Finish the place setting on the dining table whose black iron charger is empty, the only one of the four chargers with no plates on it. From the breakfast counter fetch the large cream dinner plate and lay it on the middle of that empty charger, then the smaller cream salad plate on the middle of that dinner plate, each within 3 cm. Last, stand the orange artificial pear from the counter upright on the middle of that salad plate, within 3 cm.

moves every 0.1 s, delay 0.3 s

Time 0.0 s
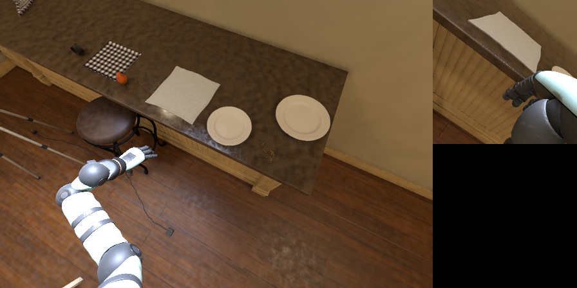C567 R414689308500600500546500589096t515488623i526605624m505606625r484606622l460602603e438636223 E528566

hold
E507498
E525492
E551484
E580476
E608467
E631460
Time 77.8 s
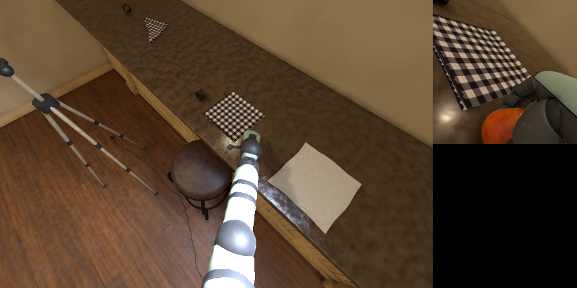C562 R534700354503600510525490596045t515516625i523576626m505576626r487575622l466574609e509624247 E509562

Rt501517498i499493499m500496499
Rt501515498m500495499
Rt501515497i499490498m500493498r500498500l500498500
hold
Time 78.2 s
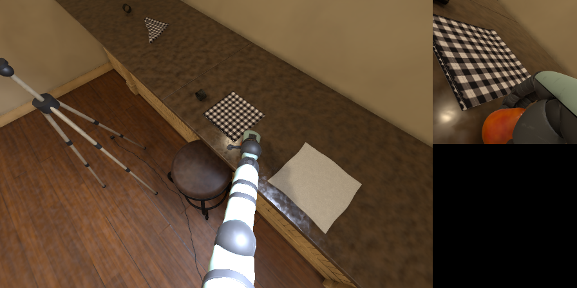C562 R534700354503600509525490596043t515518624i523576625m505576626r487571622l467571609e509624247 E509562

Rt502515497
Ri499491499
R500497500
R500493500501500500500
R500486499502500500500
R499477496502500500500
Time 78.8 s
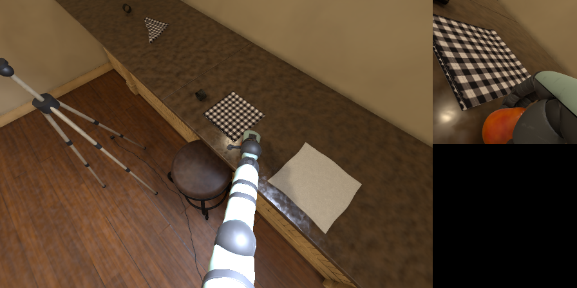C562 R534699354503600509525490596043t515518624i523576625m505576625r487569622l467570609e509624247 E509562

R497471490503500500500
R495469481505500499500
R494469474505500499500
R493466470504500500500
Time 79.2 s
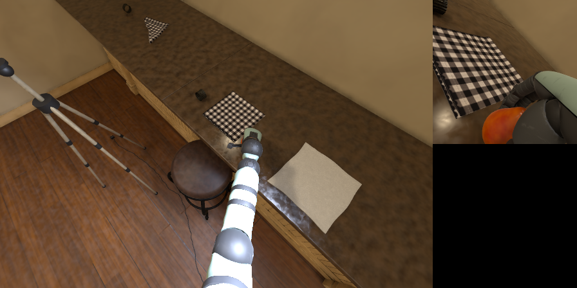C562 R534690352503599513525486596043t515518624i523576625m505576625r487569622l467570609e507631239 E509562

R492464468504500500500
R492464466503500499500
R492465467502500499500
R492466470
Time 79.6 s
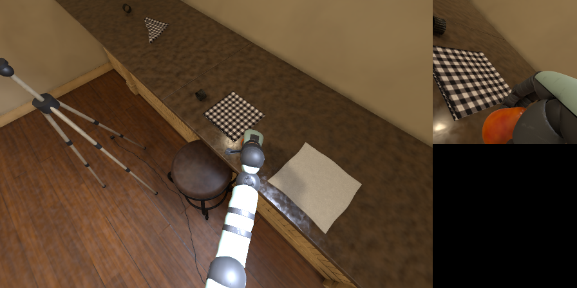C562 R531675340504598521525479595043t515518624i523576625m505576625r487569622l467569609e503641223 E509562

R493470473500500500500
R495478481500500499500
R497488489
R498495496500500500500
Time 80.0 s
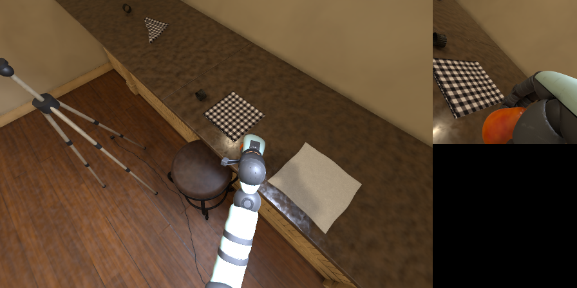C562 R528661327505597523525476594043t515518624i523576625m505576625r487569622l467569609e501645215 E509562

hold
R500500500
hold
B500501501
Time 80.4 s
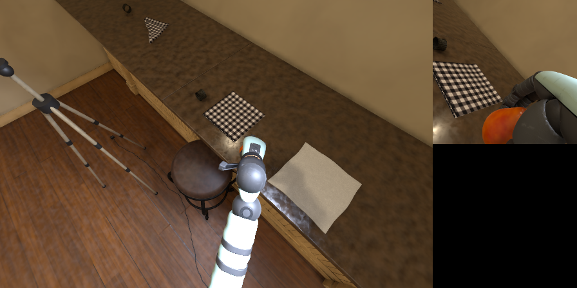C562 R526656323506597523524476594043t515518624i523576625m505576625r487569622l467569609e500647212 E509562

B498504505
B496509511
B494514517
B492519523
B490524530
B488528536
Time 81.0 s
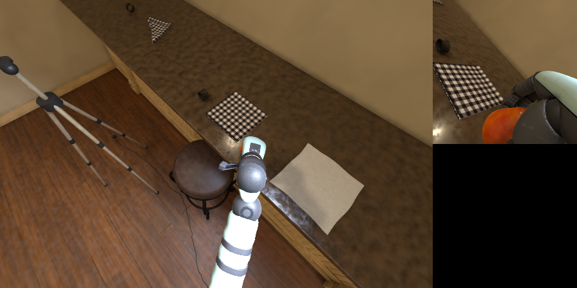C562 R527656323506597523524476594043t515518624i523576625m505576625r487569622l467569609e500647212 E509562

B485533541
B483537546
B481541551
B480544556
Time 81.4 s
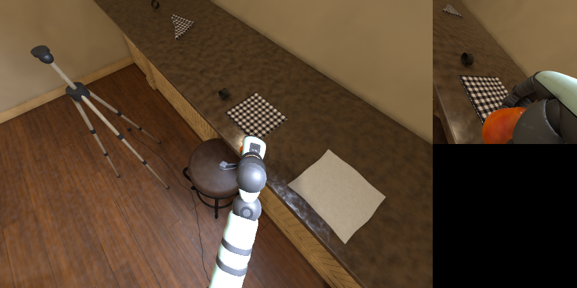C562 R526656323506597523524476594043t515518624i523576625m505576625r487569622l467569609e497647211 E509562

B478548561
B476551565
B474554569
B472557572
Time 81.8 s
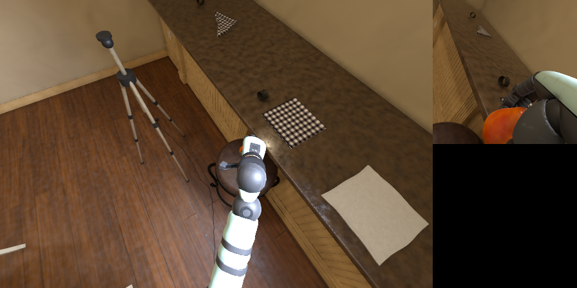C562 R526656323506597523524476594043t515518624i523576625m505576625r487569622l467569609e496647211 E509562

B471559575
B471560578
B470562580
B469563581
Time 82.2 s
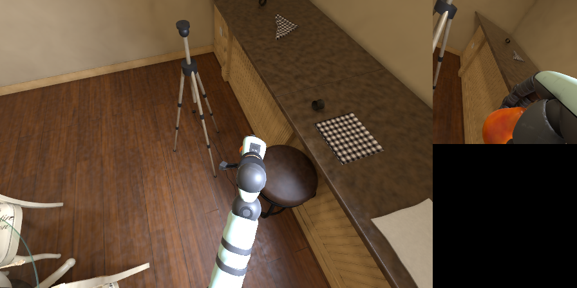C562 R526656323506597523524476594043t515518624i523576625m505576625r487569622l467569609e495647211 E509562

B468564582
B468564582
B468564582
B469564582
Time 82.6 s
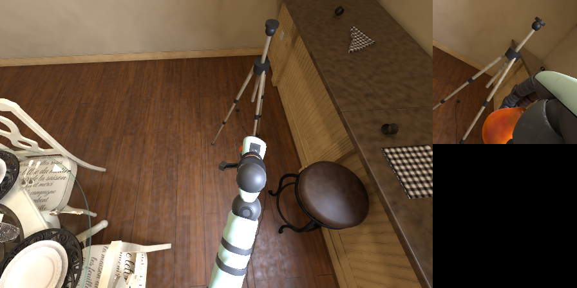C562 R526656323506597523525476594043t515518624i523576625m505576625r487569622l467569609e495647211 E509562

B469564581
B469562580
B470560578
B472559576
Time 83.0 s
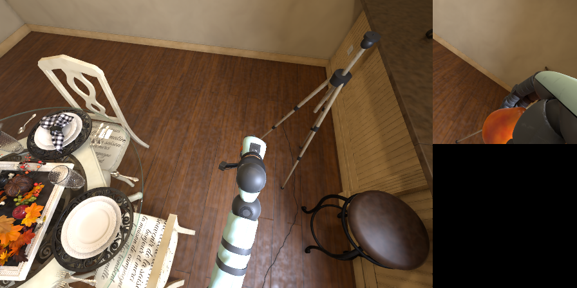C562 R526656323506597523525476594043t515518624i523576625m505576625r487569622l467569609e495647211 E509562

B473557573
B474555569
B475552566
B477549562
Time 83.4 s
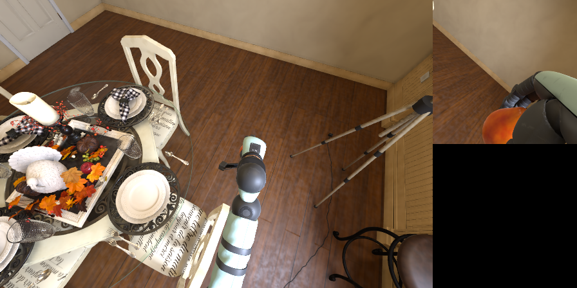C562 R526656323506597523525476594043t515518624i523576625m505576625r487569622l467569609e500647212 E509562

B479545557
B481541552
B483537548
B485534543
